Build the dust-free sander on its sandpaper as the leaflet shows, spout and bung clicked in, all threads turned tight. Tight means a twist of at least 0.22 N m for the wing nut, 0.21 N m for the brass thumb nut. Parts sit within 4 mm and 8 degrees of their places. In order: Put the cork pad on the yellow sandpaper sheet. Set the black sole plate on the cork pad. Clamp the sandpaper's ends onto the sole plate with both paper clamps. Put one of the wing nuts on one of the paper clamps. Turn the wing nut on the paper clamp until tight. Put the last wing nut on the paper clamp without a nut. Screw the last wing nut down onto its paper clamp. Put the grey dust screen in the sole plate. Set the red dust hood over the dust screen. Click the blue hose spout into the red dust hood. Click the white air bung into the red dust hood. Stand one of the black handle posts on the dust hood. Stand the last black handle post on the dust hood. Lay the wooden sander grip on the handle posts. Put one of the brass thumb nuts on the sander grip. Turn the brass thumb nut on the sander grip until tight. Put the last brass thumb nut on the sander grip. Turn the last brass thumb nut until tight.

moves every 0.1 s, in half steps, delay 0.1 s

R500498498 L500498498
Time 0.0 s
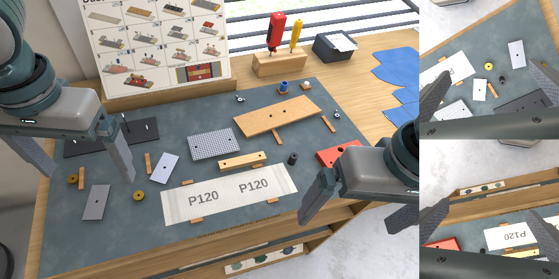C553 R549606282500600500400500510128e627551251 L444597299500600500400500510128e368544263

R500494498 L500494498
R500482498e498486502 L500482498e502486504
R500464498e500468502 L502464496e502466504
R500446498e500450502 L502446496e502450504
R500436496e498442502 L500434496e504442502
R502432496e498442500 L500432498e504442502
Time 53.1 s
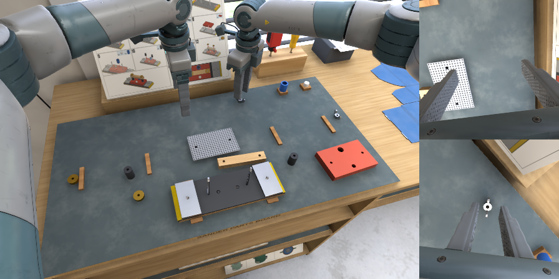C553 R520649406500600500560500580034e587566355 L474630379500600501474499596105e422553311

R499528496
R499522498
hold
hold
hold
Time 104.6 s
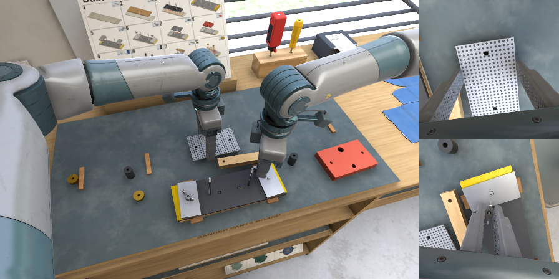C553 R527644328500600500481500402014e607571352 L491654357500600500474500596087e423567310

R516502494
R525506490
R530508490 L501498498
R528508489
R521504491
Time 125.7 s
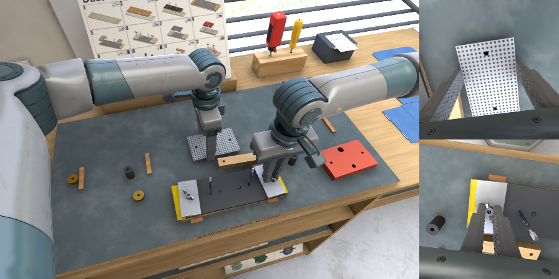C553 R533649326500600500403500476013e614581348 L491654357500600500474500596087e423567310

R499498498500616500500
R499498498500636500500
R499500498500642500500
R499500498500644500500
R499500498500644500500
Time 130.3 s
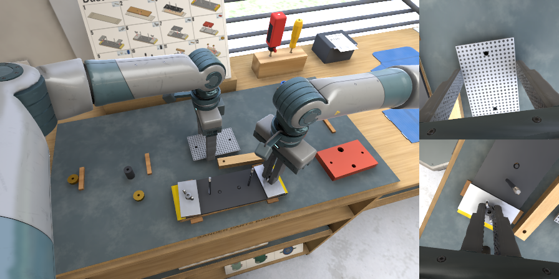C553 R533649326500600500449500586013e615589345 L491654357500600500474500596087e423567310

R499500498500644500500
R499500498500646500500
R499500498500648500500
R499500498500650500500
R499500498500650500500
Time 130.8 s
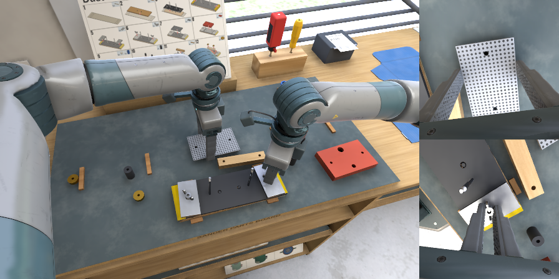C553 R533649326500600500551500586013e614599341 L491654357500600500474500596087e423567310

R501500498500624500533
R501500498500578500500
hold
hold
R499498498500474500500
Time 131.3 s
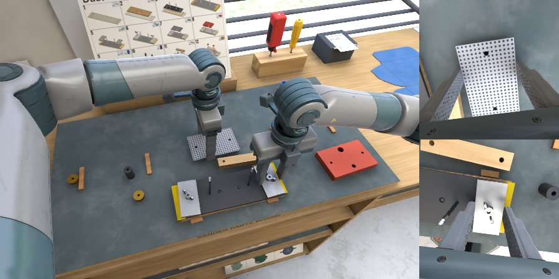C553 R533649326500600500597500525046e613606337 L491654357500600500474500596087e423567310

R499498498502424501500
R499498498502382501500
R501496498500358500500
R501496498500352500500
R501496498500354500500
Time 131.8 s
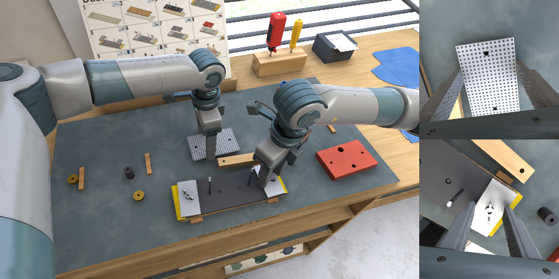C553 R533649326499600500569500573046e614601340 L491654357500600500474500596087e423567310

R501498498500356500500
R499498496500356500500
R499498498500356500500e501454519
R501498498500356500500
R501498498500356500500
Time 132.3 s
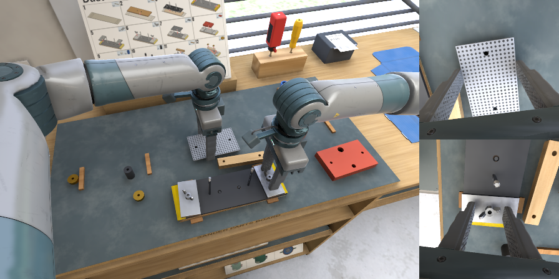C553 R533649326500600500468500595046e615592344 L491654357500600500474500596087e423567310

R501498498500356500500
R501498498500356500500
R501498498500356500500
R501498498500364500500
R499498498501404498500
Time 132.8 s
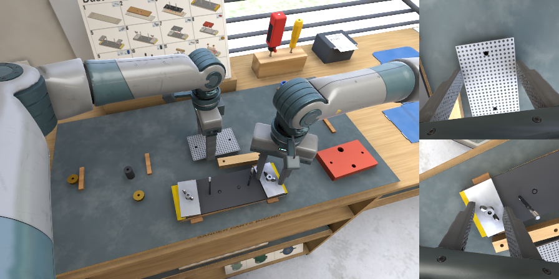C553 R533649326500600500402500518046e615583347 L491654357500600500474500596087e423567310

R499498498501450498500
hold
R501498498500496500500
hold
hold
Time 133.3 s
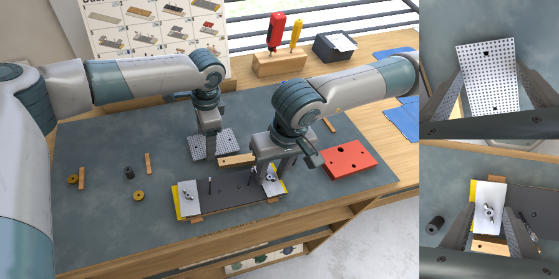C553 R533649326500600500403500475046e614580348 L491654357500600500474500596087e423567310

hold
R499486498
R501474498500504500500
R506468500500522500500
R516474502500546500500
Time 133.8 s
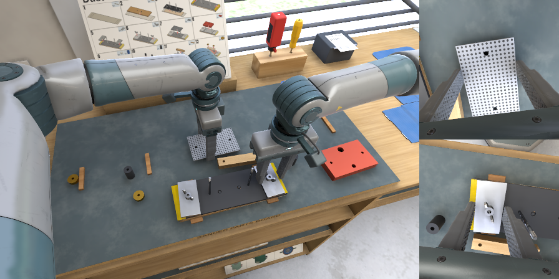C553 R533647326500600500403500476046e614579349 L491654357500600500474500596087e423567310

R526482505500580500500
R535492508500606500500e544508485
R541496509500624500500e551512481
R543498510500630500500e550514478
R543498510500632500500e550516477
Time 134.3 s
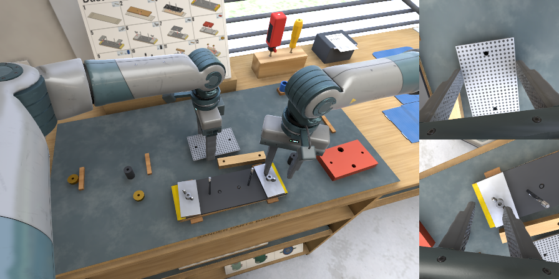C553 R538644328500600500406500534046e621580347 L491654357500600500474500596087e423567310

R540500511500628500500
R535508510500610500500
R528516506500586500500
R516534502500552500500
R506548500
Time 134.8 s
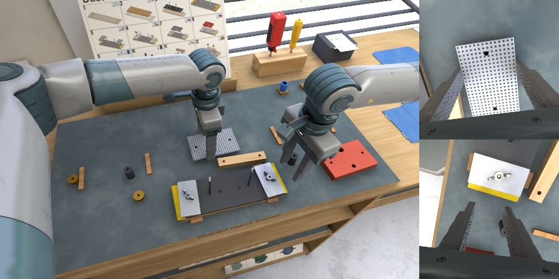C553 R547645330499600500465500594046e630584341 L491654357500600500474500596087e423567310

R497548497
R491538495
R485520496
R481508493
R481502493
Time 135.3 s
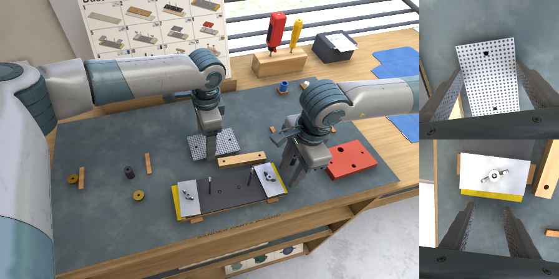C553 R546654330500600499475500597046e631589339 L491654357500600500474500596087e423567310

R483500493
R487498494
R495496496
R506492500
R518486503
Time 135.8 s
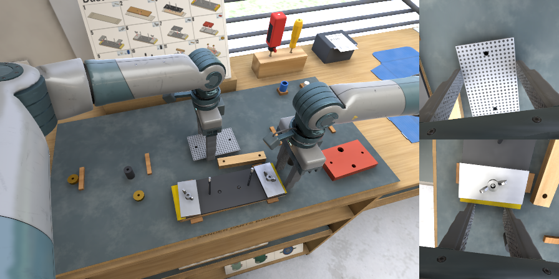C553 R544654330500600500475500597046e628590340 L491654357500600500474500596087e423567310

R524468504
R520452503500498500500
R506446500500482500500
R493452496501462498500
R478470490501428498500e471472523
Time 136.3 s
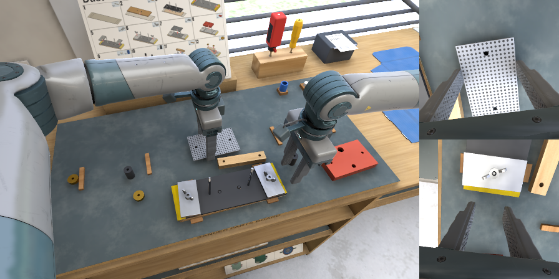C553 R547648331499600500473500596046e631586340 L491654357500600500474500596087e423567310

R466484488500400500500e460476524
R458494486500378500500e453476526
R456498486500370500500
R457498484500368500500
R459498484500374500500
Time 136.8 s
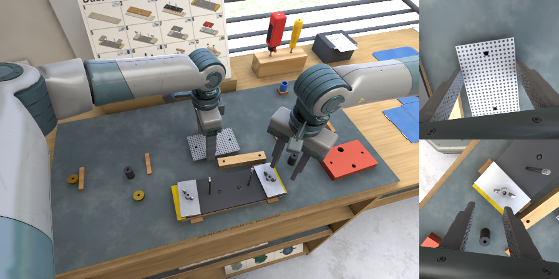C553 R540644329500600500416500554046e623580345 L491654357500600500474500596087e423567310

R463496485500390500500
R470500490500410500500
R481508493500440500500
R489520495500468500500
R497526495
